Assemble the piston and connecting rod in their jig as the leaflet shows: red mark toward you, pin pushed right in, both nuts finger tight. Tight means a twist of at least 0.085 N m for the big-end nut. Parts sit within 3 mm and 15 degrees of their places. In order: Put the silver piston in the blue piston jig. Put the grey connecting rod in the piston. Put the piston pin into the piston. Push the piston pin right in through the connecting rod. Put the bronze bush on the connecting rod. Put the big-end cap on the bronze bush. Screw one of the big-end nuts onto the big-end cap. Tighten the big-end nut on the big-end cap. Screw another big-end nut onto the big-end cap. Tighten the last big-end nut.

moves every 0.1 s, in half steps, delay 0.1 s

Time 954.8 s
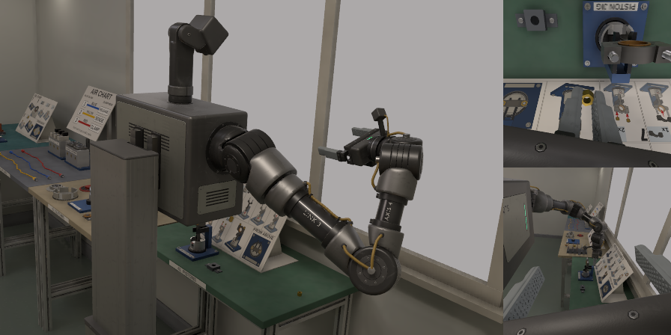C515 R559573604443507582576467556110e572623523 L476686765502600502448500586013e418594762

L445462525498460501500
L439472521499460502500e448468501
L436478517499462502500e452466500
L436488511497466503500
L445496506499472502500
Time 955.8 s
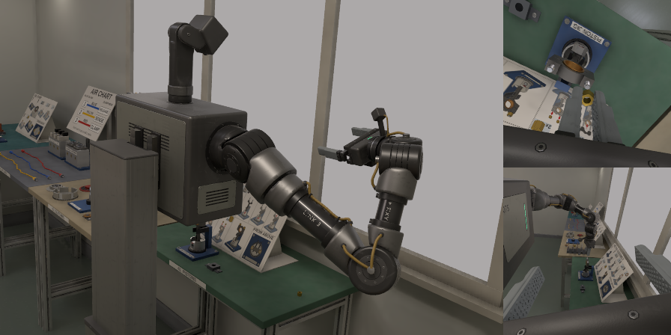C515 R559573604443507582576467556110e572623523 L456679770500600501418500558013e401587761

L500512500
L498522501
L498524501
L500518500
L500514500
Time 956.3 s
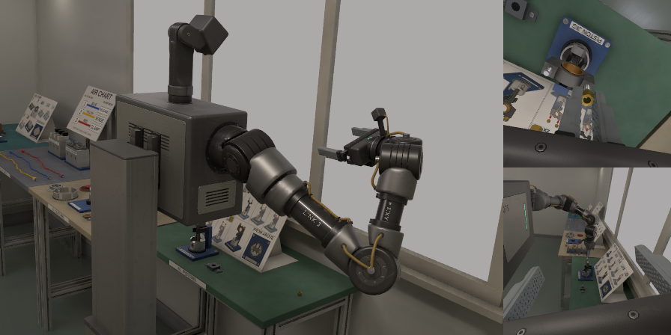C515 R559573604443507582576467556110e572623522 L456683770500600500418500558013e402589761

L500514500
L500516500
L500516500
L500512500
hold
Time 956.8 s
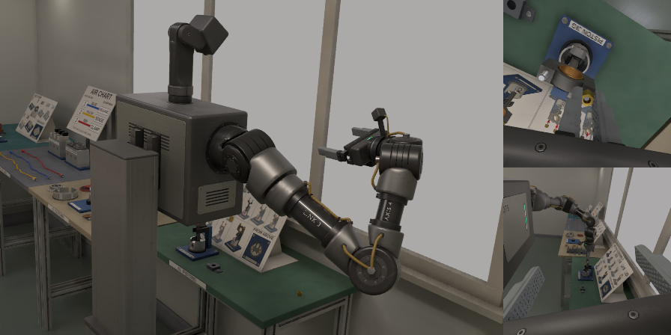C515 R559573604443507582576467556110e572623522 L456686770500600500418500558013e402591761

hold
L500502500500546500500
L500502500498590501500
L500500500498614501500e509488503
L500500500500616500500
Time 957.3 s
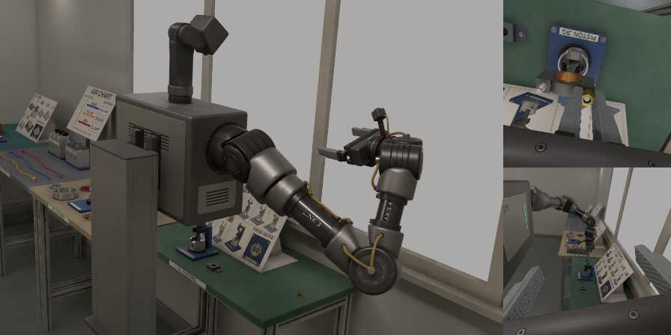C515 R559573604443507582576467556110e572623523 L456686770500600500456500590013e403590761

L500500500500618500500
L499500498500616500500
L498500501500616500500e505486503
L498500501500614500500
L500500500500616500500
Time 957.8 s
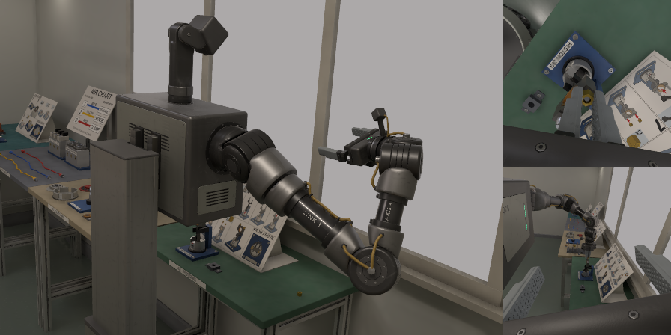C515 R559573604443507582576467556110e572623523 L456686770500600500553500585013e404587762

L500500500500616500500
L500500500500616500500
L500500500500616500500e507486502
L499500498500616500500
L499500498500616500500
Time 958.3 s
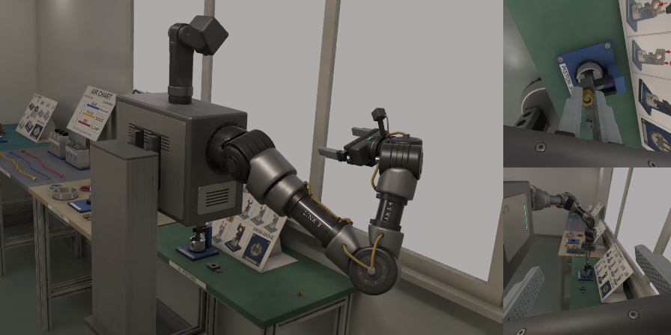C515 R559573604443507582576467556110e573623523 L456686770500600500600500499013e405585762

L500500500500616500500
L500500500500616500500
L500500500500616500500e509484501
L500500500500616500500
L500500500500614500500
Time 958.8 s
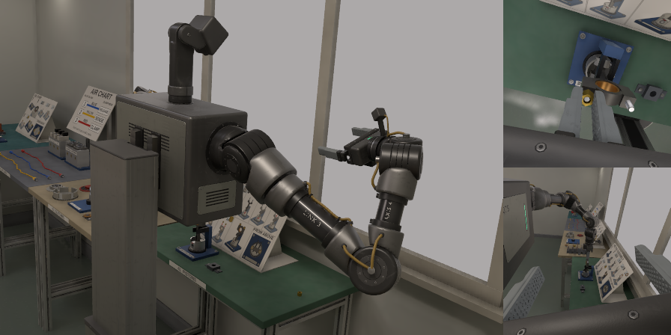C515 R559573604443507582576467556110e572623522 L456686770500600500551500414013e407582763

L498500501500616500500
L498500501500616500500e500500500
L498500501500616500500
L498500501500614500500
L500500500500616500500
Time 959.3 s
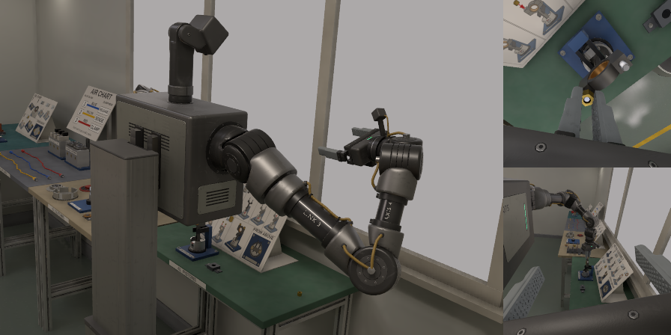C515 R559573604443507582576467556110e572623523 L456687770500600500454500411013e407581763

L500500500500616500500
L500500500500610500510
L500500500500572500500
hold
hold
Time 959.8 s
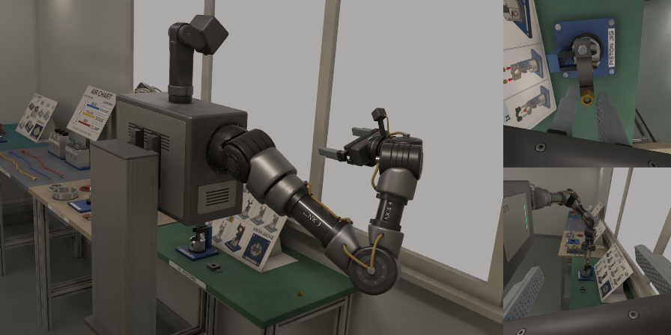C515 R559573604443507582576467556110e572623523 L456687770500600500406500465023e408580763

L500500500500492500500
L500500500500454500500e502500501
L500500500500410500500
L500500500500386500500
L498500501500380500500
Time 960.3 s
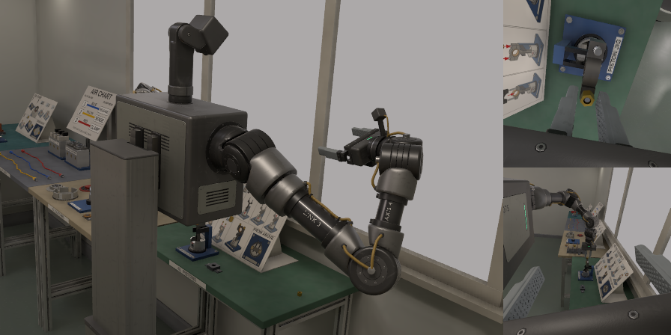C515 R559573604443507582576467556110e572623522 L456687770500600500436500423023e407581763

L500500500500382500500
L499500498500380500500e496508499
L500500500500380500500
L500500500500380500500
L498500501500382500500
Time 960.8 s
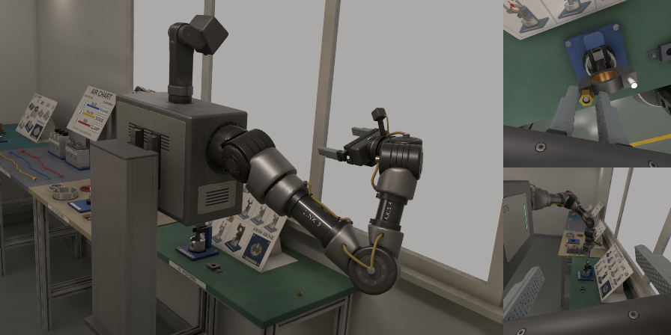C515 R559573604443507582576467556110e572623522 L456687770500600500534500406023e406584762

L500500500500382500500
L500500500500380500500e498510499
L500500500500380500500
L500500500500382500500
L499500498500382500500
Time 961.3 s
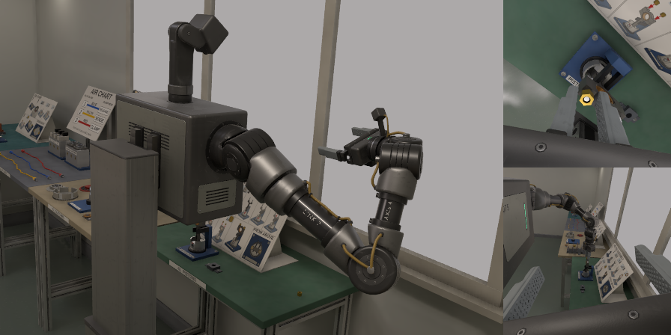C515 R559573604443507582576467556110e572623522 L456687770500600500596500473023e404586762

L500498500500380500500e500506500
L500500500500380500500
L500500500500380500500
L499500498498382501500
L500500500498382501500
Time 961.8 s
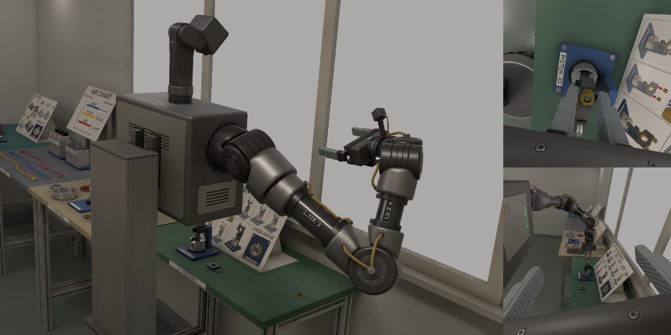C515 R559573604443507582576467556110e572623522 L456687770500600500564500577023e403589761

L500500500500380500500e500502500
L498500501501380502500
L500498500500380500500
L500500500500382500500
L500500500500384500500
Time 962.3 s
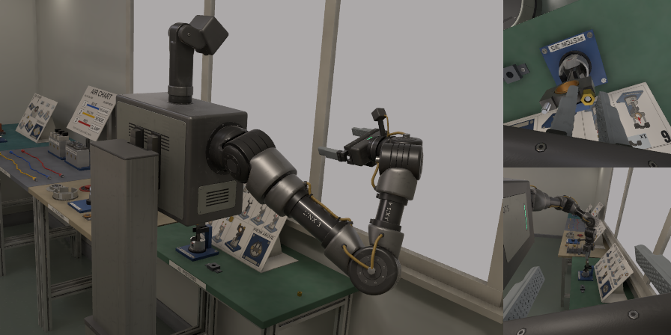C515 R559573604443507582576467556110e572623523 L456687770500600500466500594023e402591761

L500500500500402500500
L500500500500428500500
L500500500500462500500
L500500500500486500500
hold
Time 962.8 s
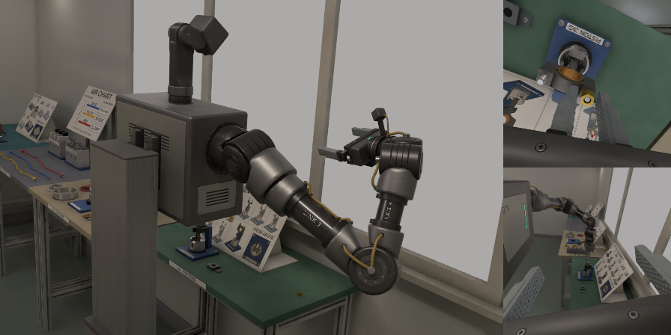C515 R559573604443507582576467556110e572623523 L456687770500600500423500563023e402593761

L500500500500500500477
hold
hold
hold
hold
hold
